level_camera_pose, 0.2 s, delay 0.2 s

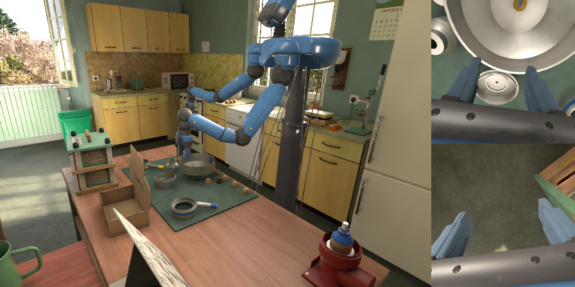R -197 499 2090, 0 100 0, 15 0 -99, 94. L -163 518 1256, -5 100 0, 59 3 -81, 60. Base. Camera 1453, 1 34 94, 100 -2 0
R451625772500600500515500401094 L459630564495600500559503419060 B500500500

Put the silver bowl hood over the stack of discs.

L444635582500600500552500415060
